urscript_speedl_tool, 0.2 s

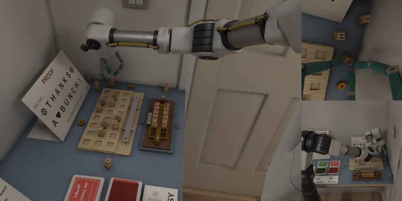R -142 621 916, 2 94 34, 40 -32 86, 23, tips 0 -27 200, 11 7 199, -11 7 200. Base. Camera 691, 3 64 77, 100 -5 0

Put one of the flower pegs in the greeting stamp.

speedl(in_tool([0.000, 0.000, 0.000, 0.00, 0.00, 0.00]), a=5)
rq_move(221)
set_thumb([0.000, 0.000, 0.000])
set_index([0.000, 0.000, 0.000])
set_middle([0.000, 0.000, 0.000])
set_base([0.000, 0.000, 0.00])
